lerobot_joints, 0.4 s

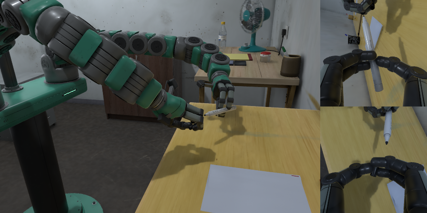R joints -16 19 20 14 31 17 -36, 854 -125 78, 45 58 -68, 89 -20 42, 0, tips 0 -8 129, 12 3 128, -12 11 131. L joints -14 30 13 3 71 28 -88, 916 -14 89, 27 -90 -34, -25 27 -93, 2, tips 0 12 130, 12 -3 128, -12 -11 132. Camera 1034 -742 398, -39 84 -37, 92 40 -4
{"right_j1.pos": -16.1, "right_j2.pos": 18.6, "right_j3.pos": 19.9, "right_j4.pos": 14.3, "right_j5.pos": 31.4, "right_j6.pos": 16.7, "right_j7.pos": -36.5, "right_grip.pos": 0, "right_thumb_x.pos": 0.0, "right_thumb_y.pos": -8.3, "right_thumb_z.pos": 128.9, "right_index_x.pos": 11.5, "right_index_y.pos": 3.3, "right_index_z.pos": 127.6, "right_middle_x.pos": -11.5, "right_middle_y.pos": 11.1, "right_middle_z.pos": 130.8, "left_j1.pos": -13.9, "left_j2.pos": 29.7, "left_j3.pos": 13.3, "left_j4.pos": 2.6, "left_j5.pos": 70.6, "left_j6.pos": 27.6, "left_j7.pos": -88.5, "left_grip.pos": 2, "left_thumb_x.pos": 0.0, "left_thumb_y.pos": 11.9, "left_thumb_z.pos": 129.7, "left_index_x.pos": 11.5, "left_index_y.pos": -3.4, "left_index_z.pos": 128.0, "left_middle_x.pos": -11.5, "left_middle_y.pos": -11.3, "left_middle_z.pos": 131.9}

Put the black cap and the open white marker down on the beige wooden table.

{"right_j1.pos": -15.6, "right_j2.pos": 19.5, "right_j3.pos": 19.8, "right_j4.pos": 13.7, "right_j5.pos": 32.2, "right_j6.pos": 17.4, "right_j7.pos": -32.5, "right_grip.pos": 0, "right_thumb_x.pos": 0.0, "right_thumb_y.pos": -3.2, "right_thumb_z.pos": 126.0, "right_index_x.pos": 11.5, "right_index_y.pos": 3.6, "right_index_z.pos": 127.7, "right_middle_x.pos": -11.5, "right_middle_y.pos": 1.1, "right_middle_z.pos": 124.9, "left_j1.pos": -12.7, "left_j2.pos": 26.7, "left_j3.pos": 11.2, "left_j4.pos": 6.3, "left_j5.pos": 62.6, "left_j6.pos": 24.2, "left_j7.pos": -75.4, "left_grip.pos": 0, "left_thumb_x.pos": 0.0, "left_thumb_y.pos": 6.9, "left_thumb_z.pos": 126.7, "left_index_x.pos": 11.5, "left_index_y.pos": -1.4, "left_index_z.pos": 127.0, "left_middle_x.pos": -11.5, "left_middle_y.pos": -0.2, "left_middle_z.pos": 124.8}
